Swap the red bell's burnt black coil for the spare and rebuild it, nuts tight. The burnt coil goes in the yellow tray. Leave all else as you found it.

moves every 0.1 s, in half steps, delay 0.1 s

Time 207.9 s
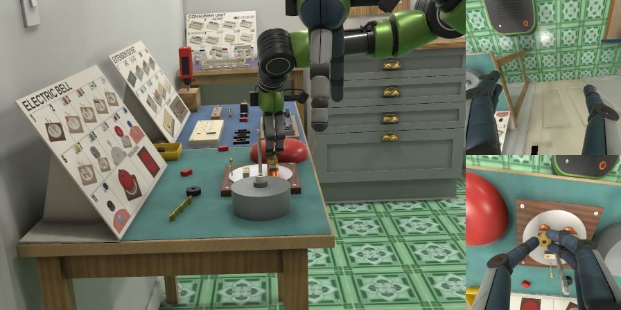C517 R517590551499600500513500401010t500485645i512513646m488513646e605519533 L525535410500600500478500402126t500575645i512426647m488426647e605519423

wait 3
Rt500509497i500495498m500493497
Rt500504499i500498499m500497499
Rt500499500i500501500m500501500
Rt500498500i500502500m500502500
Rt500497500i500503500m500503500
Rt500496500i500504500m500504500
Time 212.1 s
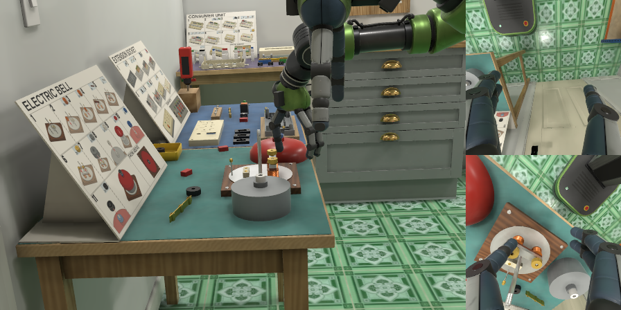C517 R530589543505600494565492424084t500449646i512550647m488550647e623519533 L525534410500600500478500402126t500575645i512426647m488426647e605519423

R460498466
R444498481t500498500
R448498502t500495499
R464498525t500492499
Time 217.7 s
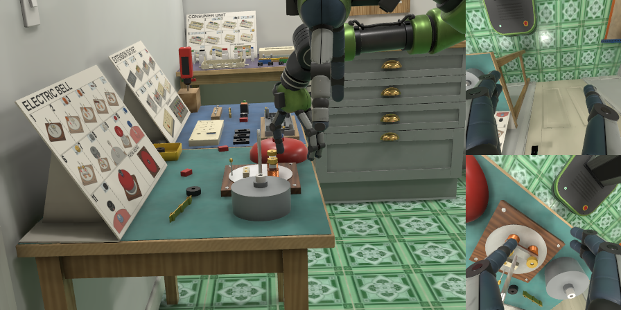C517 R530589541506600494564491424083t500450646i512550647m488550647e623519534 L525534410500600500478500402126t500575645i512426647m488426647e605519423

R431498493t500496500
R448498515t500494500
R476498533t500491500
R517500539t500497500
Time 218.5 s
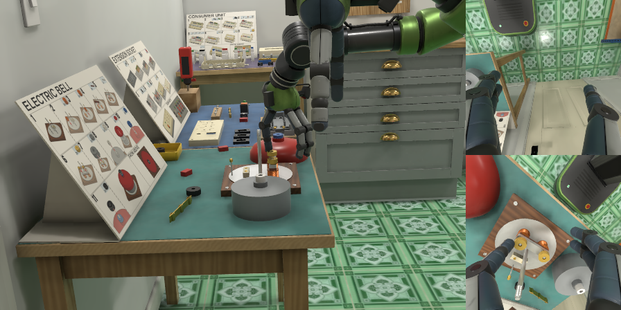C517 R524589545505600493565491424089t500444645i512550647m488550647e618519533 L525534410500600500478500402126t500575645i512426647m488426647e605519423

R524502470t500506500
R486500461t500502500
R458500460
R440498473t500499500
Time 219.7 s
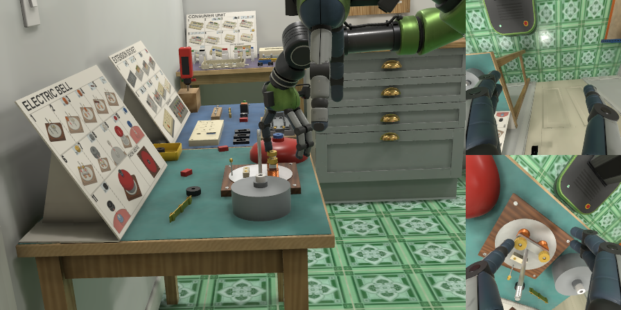C517 R524589545505600493565491424089t500444645i512550647m488550647e618519533 L525534410500600500478500402126t500575645i512426647m488426647e605519423

R524502470t500505501
R486498461t500501500
R458500460
R440498473
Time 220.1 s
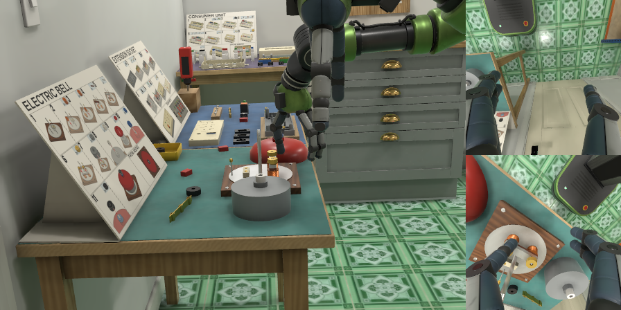C517 R530589540506600494564491424083t500450646i512550647m488550647e623519534 L525534410500600500478500402126t500575645i512426647m488426647e605519423

R431498493
R450498516t500493500
R476498533
R517500539t500498500
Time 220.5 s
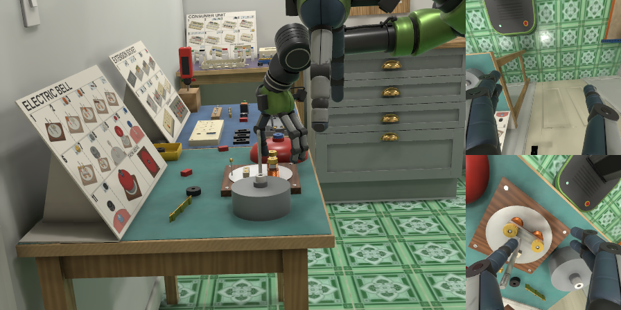C517 R521589538506600494565491424083t500450646i512550647m488550647e614519533 L525535409500600500478500402126t500575645i512426647m488426647e605519423

R545498540
R564498525
R572500507t500502500
R557500494t500504500
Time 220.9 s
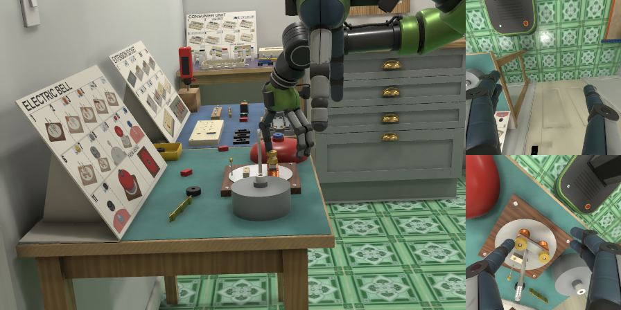C517 R526589545505600493565492424089t500444645i512550647m488550647e618519533 L525534410500600500478500402126t500575645i512426647m488426647e605519423

R533500491t500505500
Rt500502500
Rt500501500
Rt500499500
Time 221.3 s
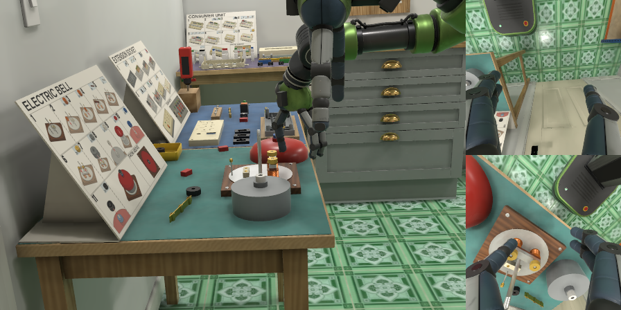C517 R531589544505600493565492424084t500449645i512550647m488550647e625519533 L525534409500600500478500402126t500575645i512426647m488426647e605519423

hold
R501500504t500507500i500493500m500494500
R492500512503500503500t500512500i500488500m500489500
R479502525504500504500t500512500i500488500m500489500
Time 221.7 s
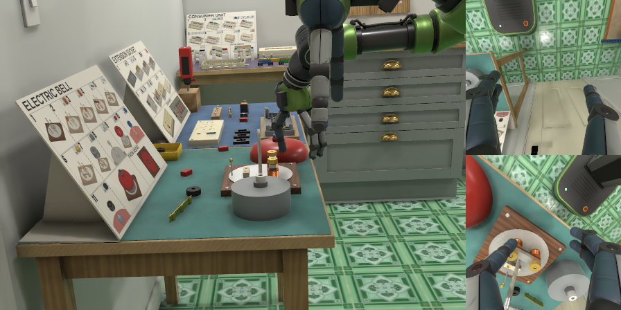C517 R531589544506600493565491424079t500452645i512548647m488548647e625519533 L525534410500600500478500402126t500575645i512426647m488426647e605519423

R465502535505500506500t500512500i500488500m500488500
R454502542507500507500t500512500i500488500m500488500
R447502540508500506500t500512500i500488500m500488500
R448502529508500506500t500512500i500488500m500488500
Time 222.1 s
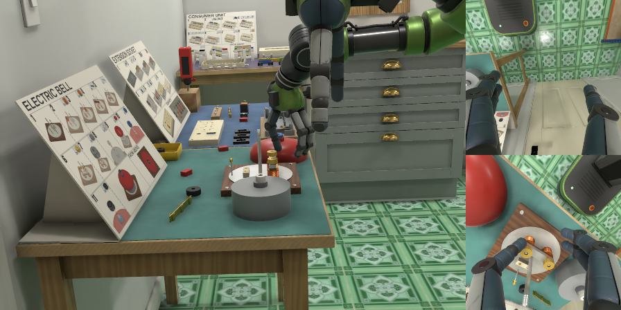C517 R525590549503600496565495424050t500467645i512533647m488534647e621519533 L525535410500600500478500402126t500575645i512426647m488426647e605519423

R451502512507500505500t500503499i500497499m500497499
R460500498504490504500t500515496i500488497m500488497
R475500493503466503500t500502500i500497500m500496500
R487498495501440501500t500512497i500490498m500490498
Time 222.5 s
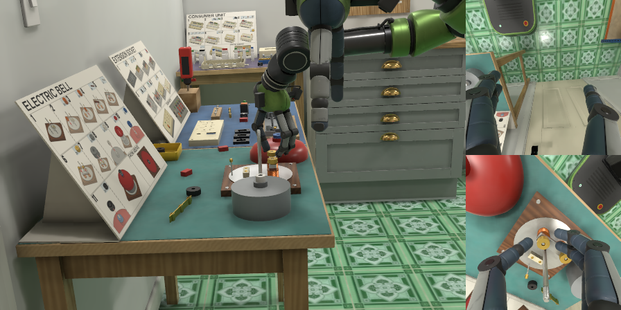C517 R518590552501600499566499425034t500475645i512525646m488526646e614519533 L525534410500600500478500402126t500575645i512426647m488426647e605519423

R499498499501422501500t500496502i500502501m500501501
R500498500500426503500i500502501m500501501
R501498501500448503500
hold
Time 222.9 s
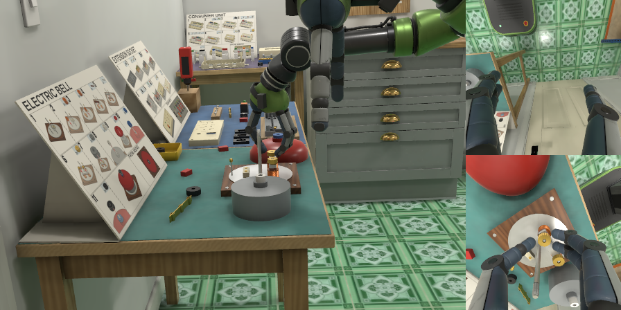C517 R516590551500600500590500456027t500478645i512522646m488522646e616519533 L525534410500600500478500402126t500575645i512426647m488426647e605519423

hold
hold
hold
Rt500502500i500498500m500497500
Rt500505500i500495500m500495500
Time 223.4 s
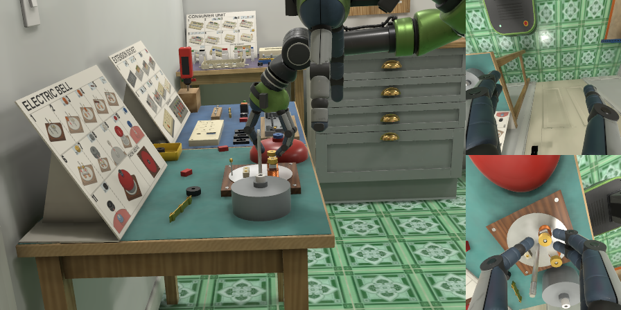C517 R516590551500600500593500463029t500476645i512523646m488523647e617519533 L525535410500600500478500402126t500575645i512426647m488426647e605519423

Rm500495500
Rt500505500i500495500m500495500
Rt500505500i500495500m500495500
Rt500505500i500495500m500495500
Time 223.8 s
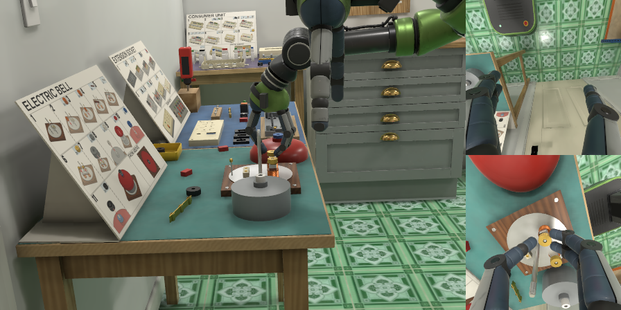C517 R516590551499600500593500463018t500482645i512518646m488517647e617519533 L525534410500600500478500402126t500575645i512426647m488426647e605519423

Rt500505500i500495500m500497500
Rt500502500i500495500m500500499
Rt500503498i500498499m500496498
Rt500514493i500490495m500487495
Rt500521490i500484493m500482493
hold
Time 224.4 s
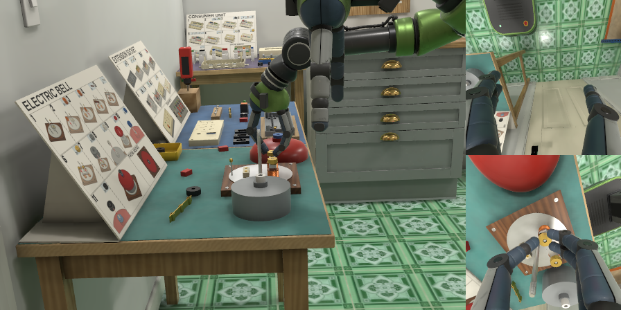C517 R516590551500600500593500463011t500486645i512514646m488515646e617519533 L525534410500600500478500402126t500575645i512426647m488426647e605519423

R503500500500502500500t500517492i500485494
R503504500500530500500t500511494i500488494m500486494
R504504499499564499500t500512494i500487494
R504504499499598499500t500513493m500485494
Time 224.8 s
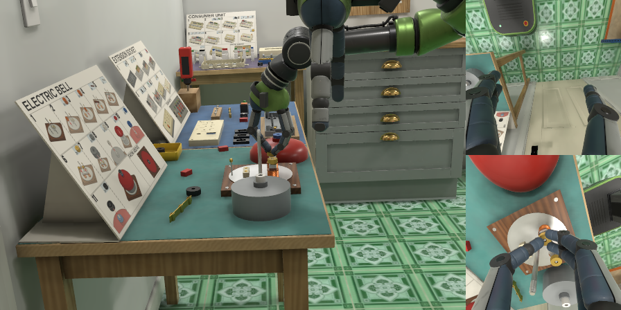C517 R516590551499600500592501460002t500492642i512511646m488512646e617519533 L525534409500600500478500402126t500575645i512426647m488426647e605519423

R504504499499618499500t500514493i500486494
R504504499500628500500t500515492m500485493
R504504499500630500500
R504502499501608499500t500517491i500485492m500484492
